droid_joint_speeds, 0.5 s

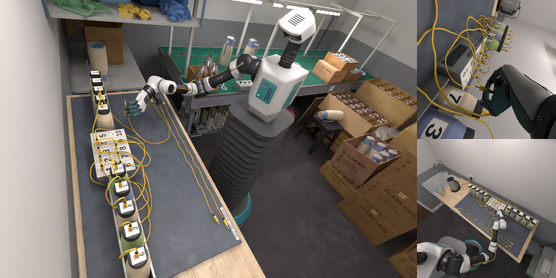R joints 16 38 101 53 -43 -89, 613 -406 183, 86 -36 -37, 39 92 0, 0, tips 18 35 106, 19 56 108, 7 45 62, -10 43 56, -22 42 51. Torso joints 427. Base. Camera 1011 348 870, -62 -39 -68, -68 70 21

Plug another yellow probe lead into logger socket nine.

[0.00, 0.00, 0.00, -0.01, 0.00, 0.00, 1.00, 0.000, 0.000, 0.000, 0.000, 0.000, 0.000, 0.000, 0.000, 0.000, 0.000, 0.000, 0.000, 0.000, 0.000, 0.000, 0.000, -0.048, -0.164, -0.003]
